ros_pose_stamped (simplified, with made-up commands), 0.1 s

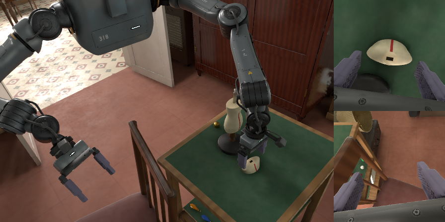R 532 -304 230, 67 30 -68, 41 -91 0, 94. L 605 217 57, 0 0 -100, 14 -99 0, 94. Base. Camera 1032 -280 820, -71 31 -63, 49 86 -12
right_pose: {position: {x: 0.5315, y: -0.3039, z: 0.2299}, orientation: {x: -0.896, y: -0.192, z: -0.391, w: 0.084}}
right_gripper: {position: 0.0940}
left_pose: {position: {x: 0.6054, y: 0.2166, z: 0.0567}, orientation: {x: -0.998, y: -0.068, z: 0.000, w: 0.002}}
left_gripper: {position: 0.0940}
base: {forward: 0.0000, left: 0.0000, turn_left: 0.000}

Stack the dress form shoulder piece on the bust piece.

right_pose: {position: {x: 0.5314, y: -0.3040, z: 0.2300}, orientation: {x: -0.896, y: -0.193, z: -0.391, w: 0.084}}
left_pose: {position: {x: 0.6056, y: 0.2161, z: 0.0352}, orientation: {x: -0.998, y: -0.068, z: 0.000, w: 0.002}}
base: {forward: 0.0000, left: -0.0001, turn_left: 0.000}
